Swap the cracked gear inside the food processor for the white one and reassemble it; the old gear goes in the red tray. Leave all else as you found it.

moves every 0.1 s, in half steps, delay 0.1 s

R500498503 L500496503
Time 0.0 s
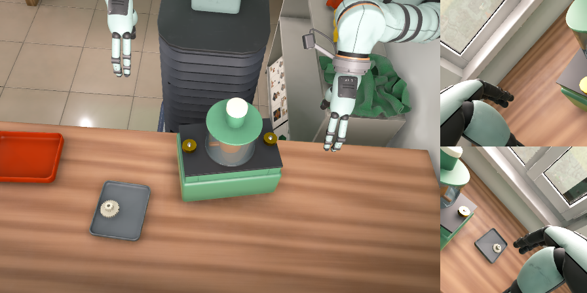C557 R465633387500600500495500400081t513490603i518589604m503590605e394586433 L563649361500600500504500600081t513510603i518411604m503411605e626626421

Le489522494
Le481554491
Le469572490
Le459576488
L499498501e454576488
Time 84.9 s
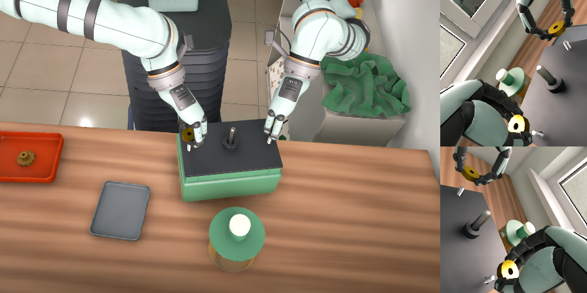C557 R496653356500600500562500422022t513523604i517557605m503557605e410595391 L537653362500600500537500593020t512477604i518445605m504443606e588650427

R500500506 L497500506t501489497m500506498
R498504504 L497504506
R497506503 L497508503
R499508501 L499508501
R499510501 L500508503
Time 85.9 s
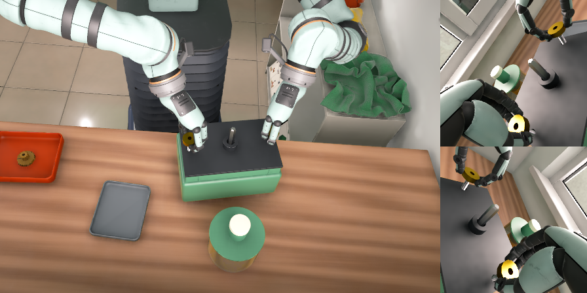C557 R496658356500600500562500422022t513523604i517557605m503557605e410598390 L537658362500600500537500593020t512477604i518445605m503444606e587653429

R500508503 L498508504
R500508503 L497508503
R497508503 L499508501
R497506503 L500508503
R500506503 L498506504
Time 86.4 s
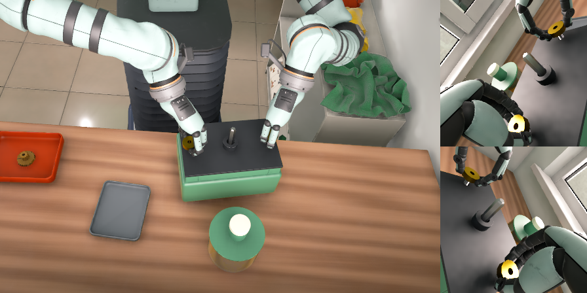C557 R496661356500600500562500422022t513523605i517557605m503557605e410600390 L537661362500600500537500593020t512477604i518445605m503444606e587656431

R500506503 L497504503
L499502501
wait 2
Rt501509498i500494499m501497499 Lt501491498i499504499m500505498
R503498500t500504499i500498499m500499499 L499496501t501497500i500501500m500502500
R520498495t500499500i500501500m500501500 L501496499t500501500i500499500m500499500
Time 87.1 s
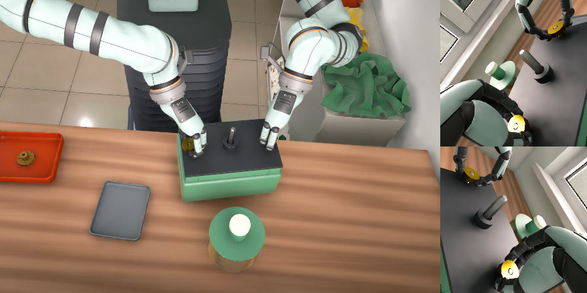C557 R496662356500600500562500422022t513522605i518557606m503557605e411600389 L537662362500600500537500593020t512477604i518445605m503444605e587656431

R539498489i500502500 L506496495t500501500i500499500
R542498475t500501499i500504500m500503500 L515498478t500501500i500498500m500498500e488502490
R530498462t499502499i500504500m500503500 L518498457t500501500i500497500m500497500e480500481
R503498456t498499499i500505500m500506500 L501498450t499501499i500495500m500494500
R478498461t498496500i500504500 L478498455t500500499i500494500
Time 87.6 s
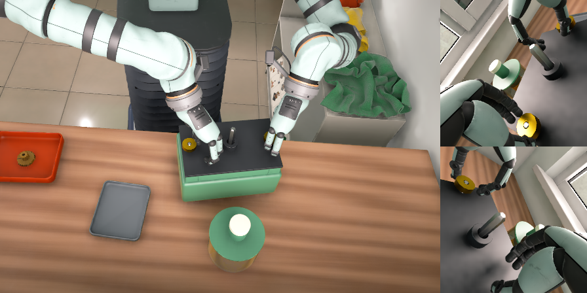C557 R504662350499600500562501422029t514518604i518560605m503560605e419602388 L540662356500600500537500593030t512485605i518442605m503441606e583656427

R460496483i500503500 L460496477
R454496509 L453494502t502501500
R465496532e463504504 L463492528
R482496546 L481494544t503502500i500499500
R509498543 L506498546
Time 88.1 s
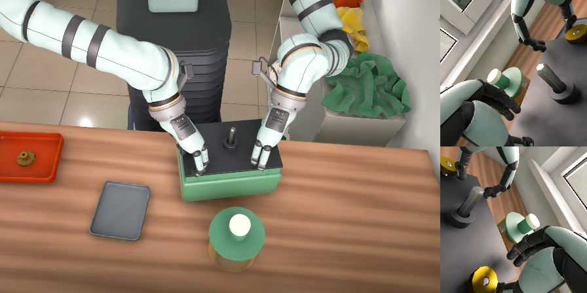C557 R495662349500600500562500422036t511516604i518564605m503564605e410602389 L531662354500600500537500593033t512482604i518437605m503437606e581656425

R531496531 L530498535t501504500
R541498509t502500500 L540498515t500502500
R542498486 L542498489e507500510
R526498466t502504500 L526498469t498500500e489498491
R503498456t500505500 L505498458t497497500e478494476
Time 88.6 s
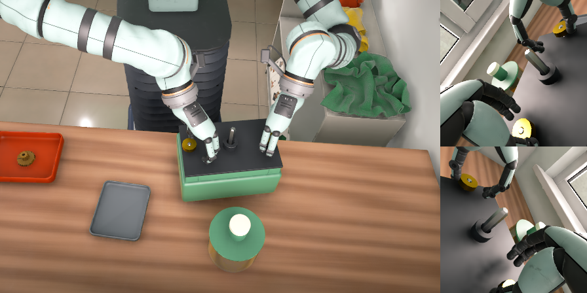C557 R504662352499600500562500422041t514511605i518564605m503564605e419603388 L539662358500600500537500593040t515489604i518437605m503437606e584656429

R478500464t498505499 L479498462e472496472
R457498480t496504499 L460496474t500494500
R453498508t496501500 L452494501t502494500
R460496531t496499500 L459494526
R484496545t498496501 L481496544t503499501
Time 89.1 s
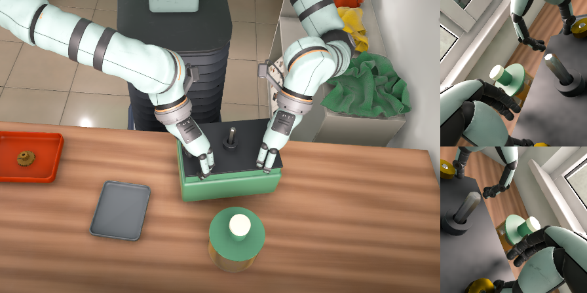C557 R497662347500600500562500422032t512520604i518564605m503564605e412602389 L532662351500600500537500593033t510482604i518437605m503437606e579656424

R508496547t499496501 L503496548t503501501
R531496531t501497500 L528498534t502502501
R543498509t503498500 L543498515t500503500
R540500485t504501500 L542498489t499503500
R528498466t503505500 L530498467t496502500e492500491
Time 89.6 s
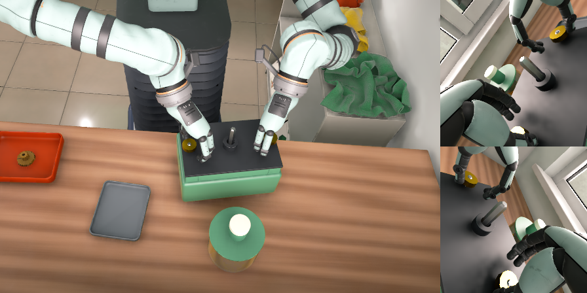C557 R501662354500600500562500422042t511510605i518564605m503564605e417602388 L537662360500600500537500593036t517485605i518437605m503437606e585656429

R503498456t501507500 L506498456t495498499
R478500461 L481498458t496495499
R458498481t497504499 L460496477
R452496506t496501499 L450494499t501496500
R463496531t496498500 L462494527t503498500
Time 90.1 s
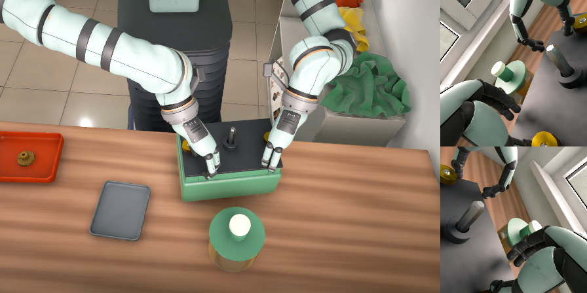C557 R499663346500600500562500422032t515520604i518564605m503564605e414603388 L535663351500600501537499593035t509484604i518437605m503437606e579655424

R482496546t497496501 L480496543t504499500
R508496544t499495501 L506496546t503502500
R530498533t502495501 L529498538e521510526
R543498509 L540498515t500503500
R543498485t504500500 L542498489t498504501
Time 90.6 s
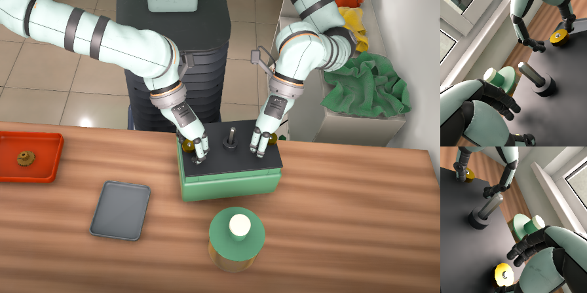C557 R499662355500600500562500422039t509512605i518564605m503564605e415602389 L534662360500600500537500593034t516483604i518437605m503437606e584658429

R527498464t503504500 L530500467
R505498455t501506499 L508500455t496499500
R478498464t498506499 L479496459t497496500
R457498480t496504499 L459496475t499495499
R453498508t496502500 L453494502t501495500
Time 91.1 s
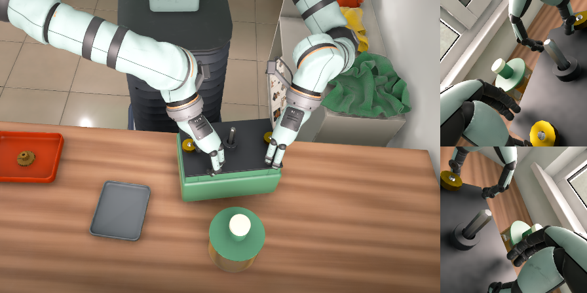C557 R502663346499600500562501422035t516517604i518564605m503564605e416603388 L537663351500600501537500593038t510487605i518437605m503437606e580655424

R462496532t496499500 L460494528
R482496552t498497501 L482496543t503499500e502514511
R500496557t500496501 L506496548t503502500e515514522
R507496537t501497501 L528498542t502504500e526508528
Rt502498500 L541498530t500505500e528504528
